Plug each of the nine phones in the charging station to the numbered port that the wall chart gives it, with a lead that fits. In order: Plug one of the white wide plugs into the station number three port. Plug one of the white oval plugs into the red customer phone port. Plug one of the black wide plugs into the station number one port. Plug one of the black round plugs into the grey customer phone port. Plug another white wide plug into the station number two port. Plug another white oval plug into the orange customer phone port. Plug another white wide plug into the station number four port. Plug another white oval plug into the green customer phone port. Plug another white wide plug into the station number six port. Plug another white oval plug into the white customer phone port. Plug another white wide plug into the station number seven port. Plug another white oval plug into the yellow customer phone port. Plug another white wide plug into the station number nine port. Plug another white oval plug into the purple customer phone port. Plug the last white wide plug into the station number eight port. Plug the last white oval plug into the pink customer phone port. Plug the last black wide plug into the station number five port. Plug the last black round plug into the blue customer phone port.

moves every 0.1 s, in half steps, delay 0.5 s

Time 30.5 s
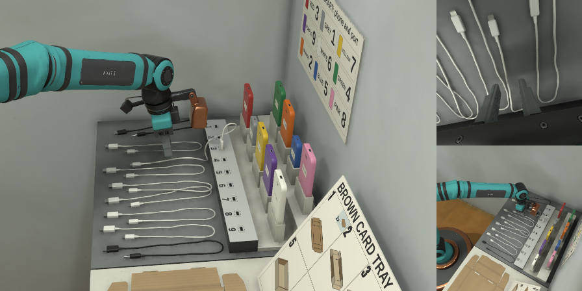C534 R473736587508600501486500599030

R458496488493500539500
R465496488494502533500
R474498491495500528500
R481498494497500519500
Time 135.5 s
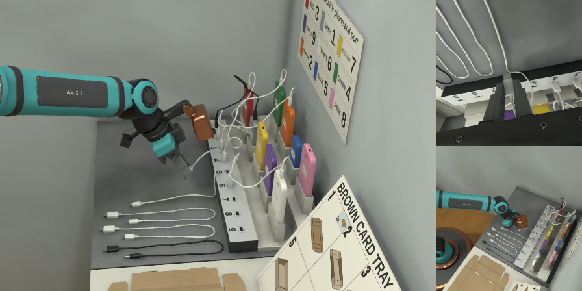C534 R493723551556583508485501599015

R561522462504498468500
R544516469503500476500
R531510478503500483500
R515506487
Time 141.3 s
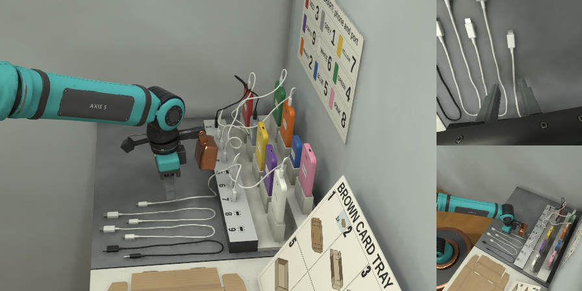C534 R477736543501600498476502597030

R464498498491498533500
R474498498493498525500
R482496498495500518500
R489498498498500511500
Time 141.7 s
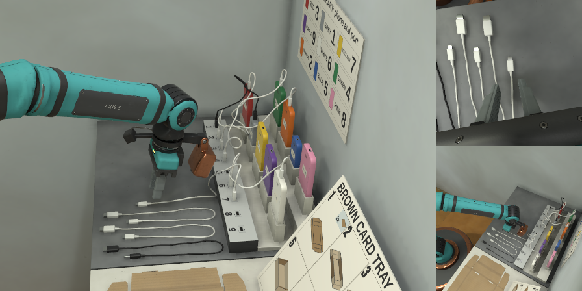C534 R468736543474596492474501597030

hold
hold
hold
R502504496497508500495
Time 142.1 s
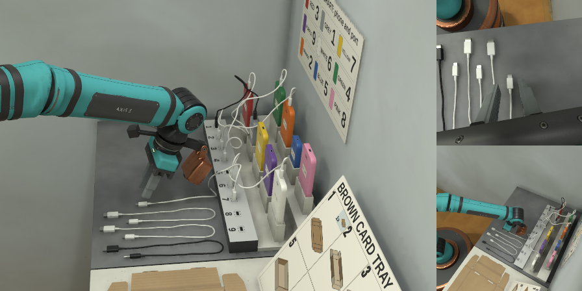C534 R463736544459590488472500596030

R505510497497518500500
R508514497500524500500
R506516498500524500500
R502520499500518500500
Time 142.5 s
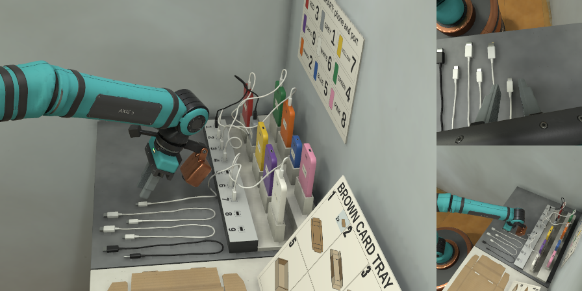C534 R463736544456589488473500596030

R499524498500512500500
R496526498
R493524497
hold
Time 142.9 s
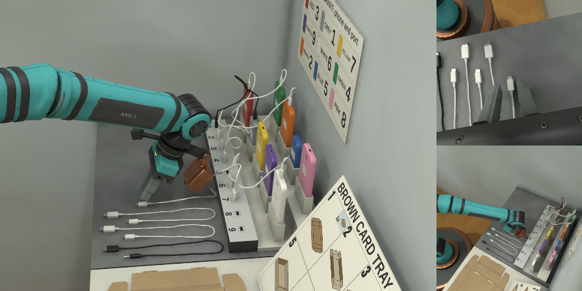C534 R464739543455589493484500599025

R497506500
hold
R499498498500500500475
hold
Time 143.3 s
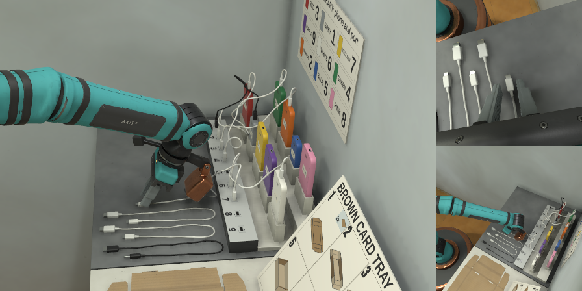C534 R463744543454589495490500599025

hold
hold
hold
hold
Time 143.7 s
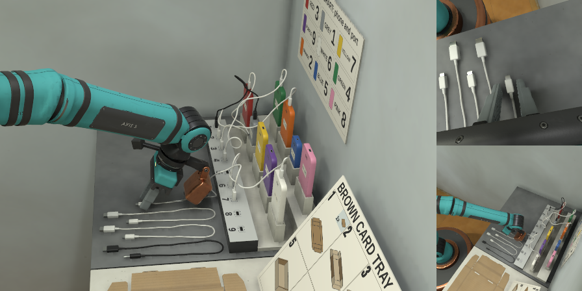C534 R463745543454589495490500599017

R506478501502500489500
R516454501502500479500
R533428506503500466500
R553416509506498459500
R573412517506498457500
R585412521507498454500
R593412521505498455500
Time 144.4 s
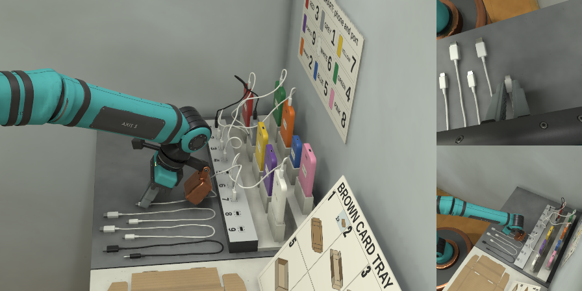C534 R464743543457590495490500599011

R593412521505498455500
R593410521505496455500
R594414522507498454500
R588418521506498452500
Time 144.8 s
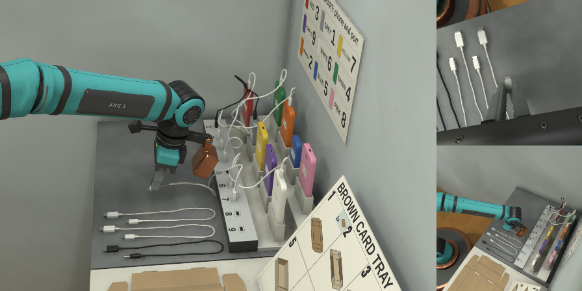C534 R474728545480598498489500599011

R583428520507498454500
R573438517507498454500
R569450515507498454500
R561460514507500454500
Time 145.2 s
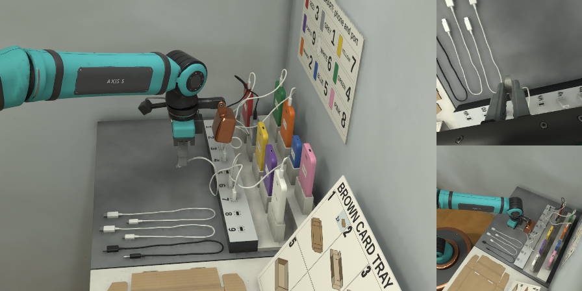C534 R491713549507600501487500599011

R554470511507500454500
R549474510507500454500
R547476511508500453500
R547476511507500454500
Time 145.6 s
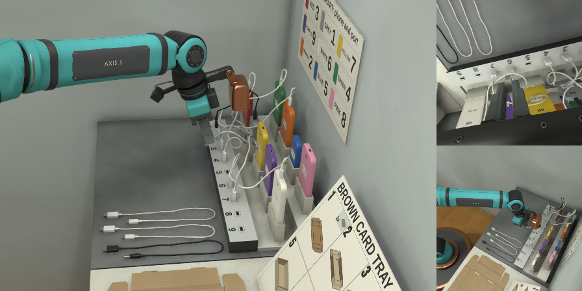C534 R506700553534594505486500599011

R548478513507500454500
R551488528505500455500
R555502547506500457500
R554516563505498462500
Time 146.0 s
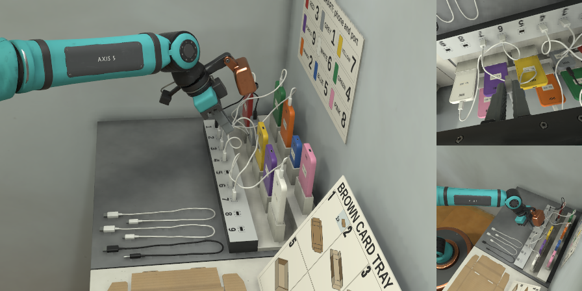C534 R516695555559580508486500599011

R548524564505498472500
R534522552503498481500
R522514536502500489500
R510506518
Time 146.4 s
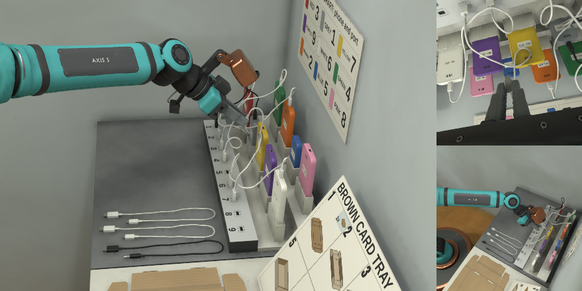C534 R525691558579561510487500599011

R502500506500500497500
hold
hold
hold
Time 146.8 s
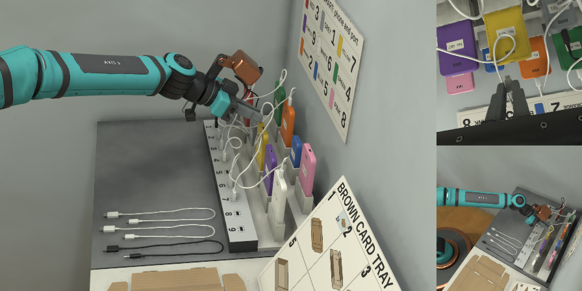C534 R533696569587547512486500599011

R500500500
R500502500
R500506497
R499508498
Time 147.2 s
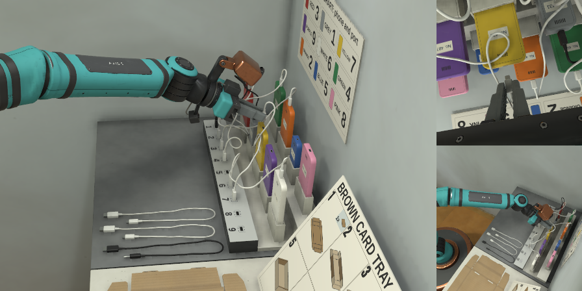C534 R534696570588545512486500599011

R499510498
R499510498
R499510498
R499508498
R499508498
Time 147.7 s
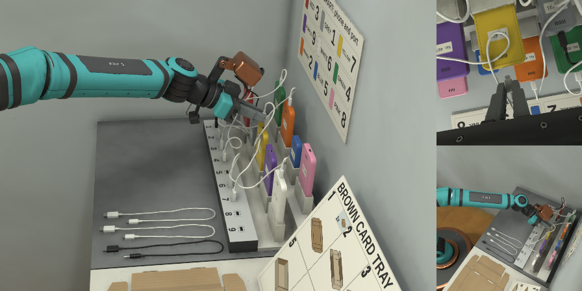C534 R534697570588545512486500599011

R499508498
R499510498
R499510498
R499514498
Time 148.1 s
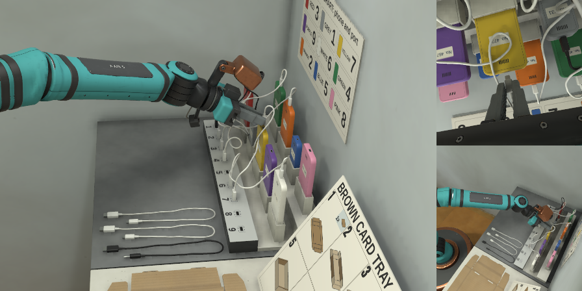C534 R534700570588545512486500599011

R499514498
R499516498
R499514498
hold
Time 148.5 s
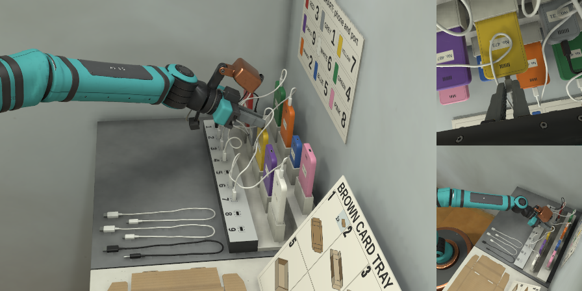C534 R534701570589545512486500599011

R500498500500500503500
hold
hold
hold
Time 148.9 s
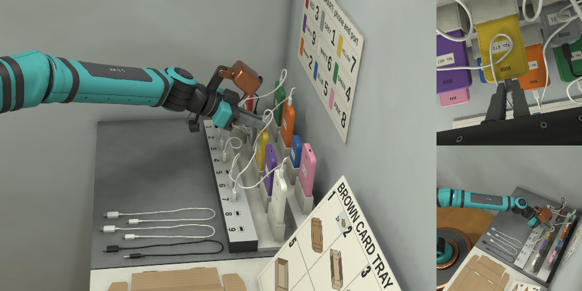C534 R534702570589544513486500599011

hold
hold
R499500498500500500514
R500500497501500502513
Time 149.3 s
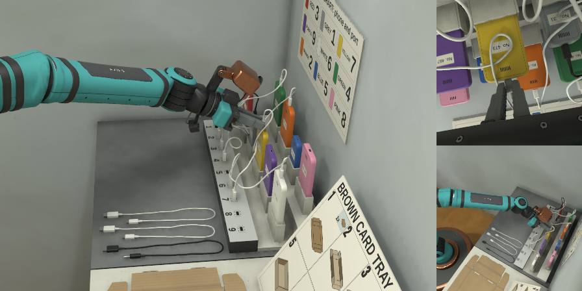C534 R534702570589544512486500599011

hold
R499496498
R493490497500500500510
R474476494498500501500
R454466486497500507500
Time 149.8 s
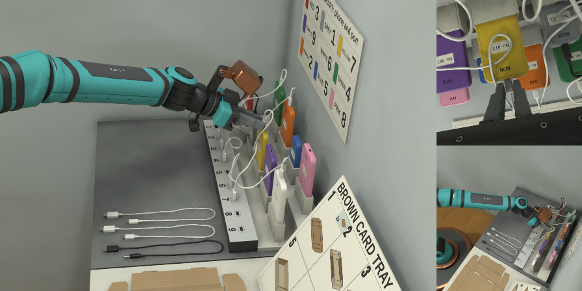C534 R534702570589545512486500599024

R441472475497500519500
R441490465496500532500
R445502460494500541500
R446508462494500543500
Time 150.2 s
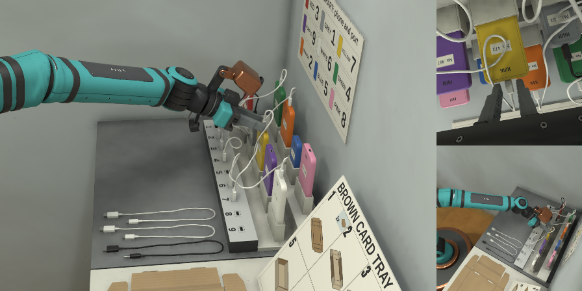C534 R534702570588545513486500599034

R445506463493500546500
R443508464493500546500
R444506461495500545500
R442506460494500543500
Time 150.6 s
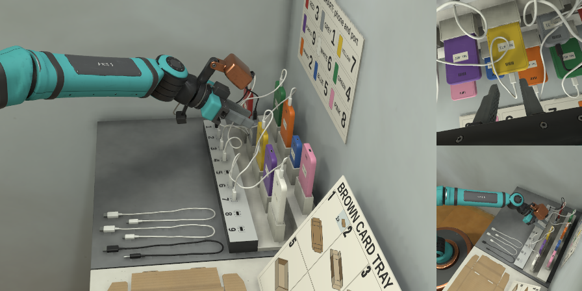C534 R524698566582556511486500599034

R441508458494500543500
R437512459492500545500
R435520455492502545500
R431526453495502545500
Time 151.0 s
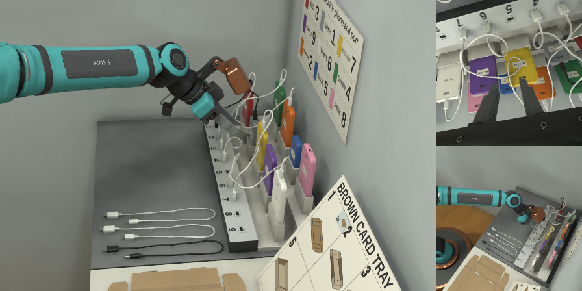C534 R514700559563577509486500599034

R427536451495504545500
R420544449495504545500
R417554444492504545500
R414558443494504543500
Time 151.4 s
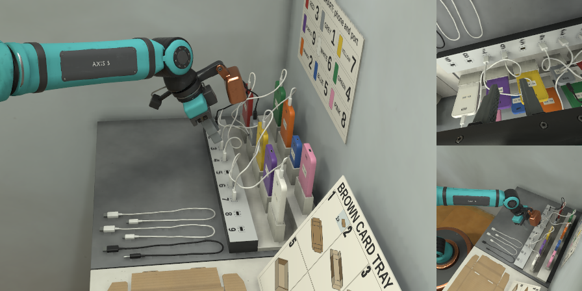C534 R503702552541591506486500599034

R413562442494504543500
R413562442495504545500
R413562442493504546500
R412560444492504545500
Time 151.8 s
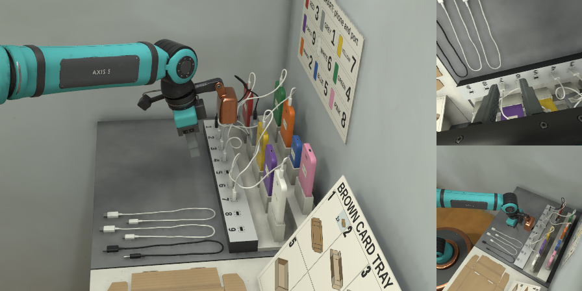C534 R490709544515599503487499599034

R414558443494504543500
R416554446494504541500
R427548451494502536500
R440538459495502531500
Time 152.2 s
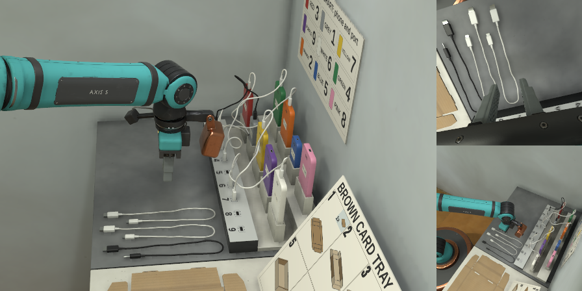C534 R475720534488599500490498599034

R457528469496502522500
R471516479498502514500
R485508489
hold
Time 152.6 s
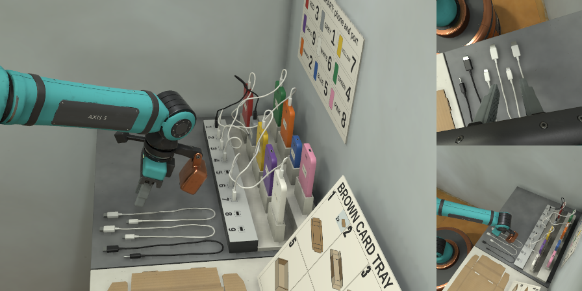C534 R459731525463593498492499600034

R499500498498500501500
hold
hold
R486512498500498500495
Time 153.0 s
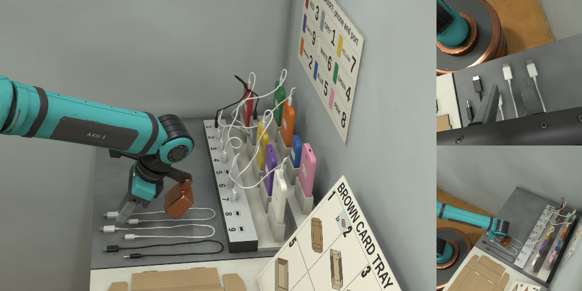C534 R452736520451587497493500600034

R473526497
R469534497
R474532498500498500505
R482526498
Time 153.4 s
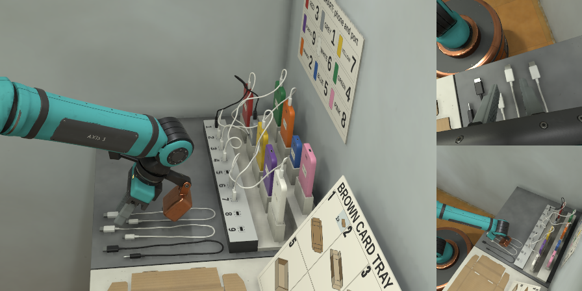C534 R452736520450587496493500600034

R487522499
hold
R496504498
R499500498
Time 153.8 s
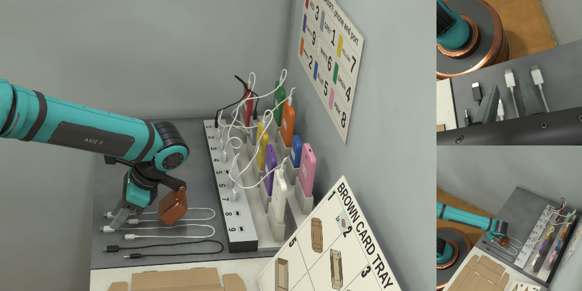C534 R448741520450586496492500600034

R499498498502500499471
hold
hold
hold
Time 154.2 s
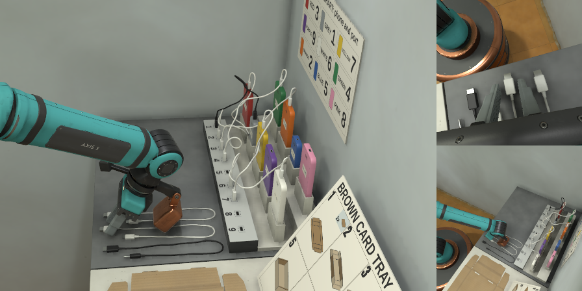C534 R446744520450586495491501600029

hold
hold
R506478501500500490500
R514458502501500480500
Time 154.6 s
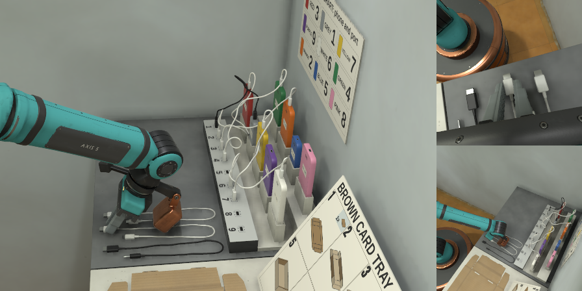C534 R446744520450587496491500600015

R528444502504500468500
R541448503504500461500
R557460504505498458500
R567474505503498456500
R572482506505498455500
R573484507507498454500
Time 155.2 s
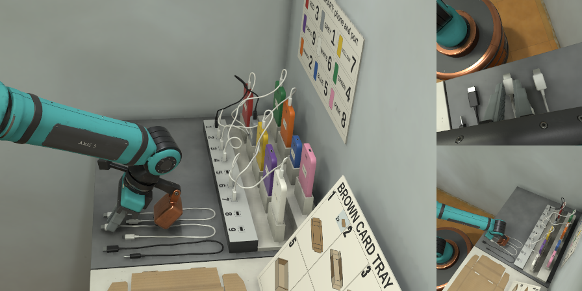C534 R448740520457590496491500600015

R573482507507498454500
R572480506505498455500
R574480504505498455500
R574480504505498455500
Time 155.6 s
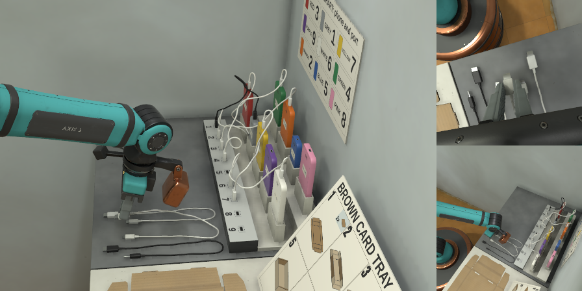C534 R458734521481598498490500600015

R575480506505498455500
R573478507507498454500
R572476506507498454500
R572476506507498454500
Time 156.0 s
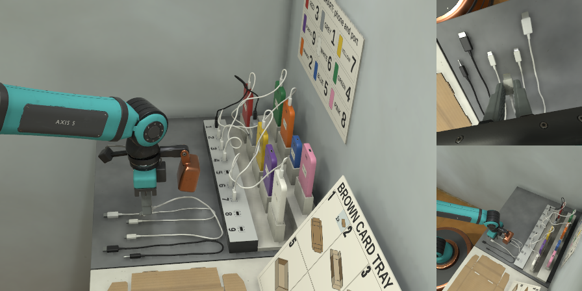C534 R471731522508600501489500599015

R571476504505498455500
R573478503505498455500
R575482496505500455500
R577490488505500455500
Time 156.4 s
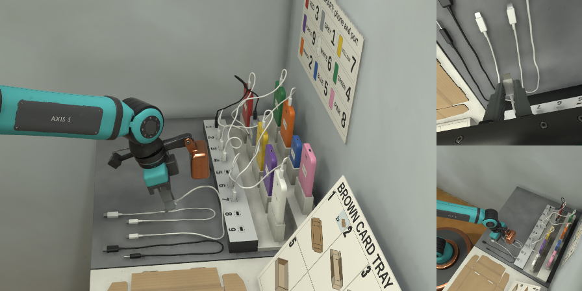C534 R485727523535594505488500599015

R573504478506500459500
R567512470505498462500
R562518466506498467500
R555520467504500471500
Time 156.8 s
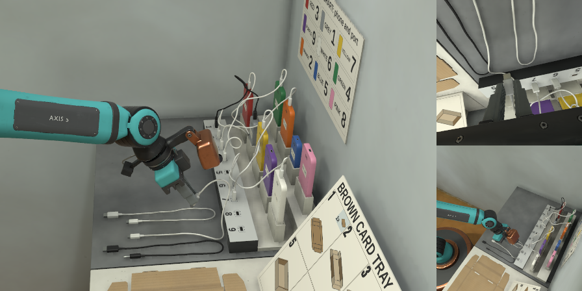C534 R498723524558581508486500599015

R549518468503500473500
R538514474502500479500
R528510480501500484500
R515504490501500492500
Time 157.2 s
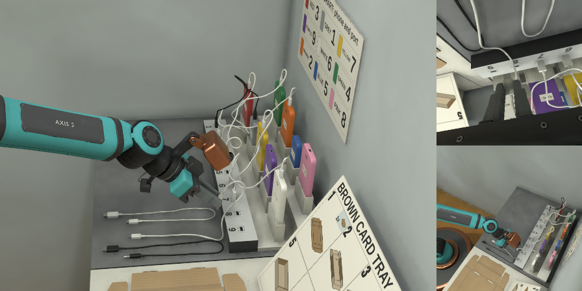C534 R511724520576564511486500599015

hold
hold
hold
R499498498
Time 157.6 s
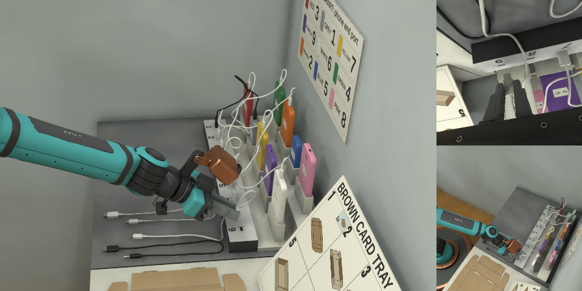C534 R520727515585552512486500599015

R499502498
R499506498
R498510501
R498510501
R497510500
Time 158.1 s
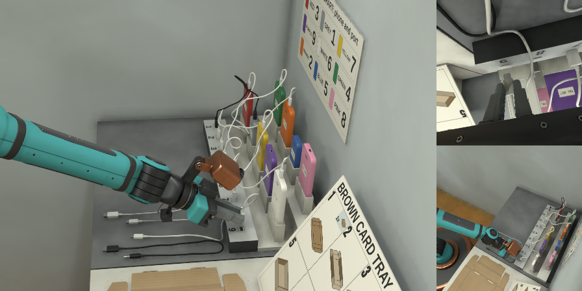C534 R521728514586549512486500599015

R499510498
R499510498
R499512498
R497510500
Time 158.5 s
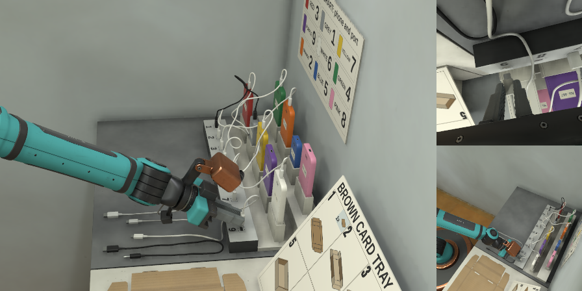C534 R521729514586549512486500599015

R499510498
R499512498
R499514498
R499516498
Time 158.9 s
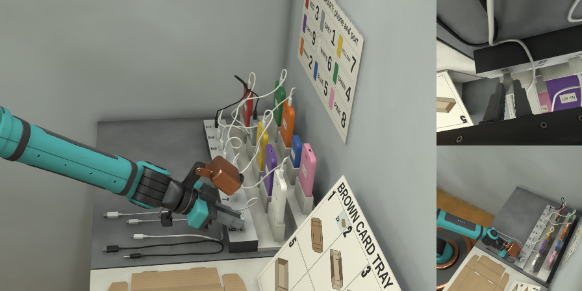C534 R521732514586549512486500599015

R499518498
R499514498
R499498498500500500500
R499498498500500503500
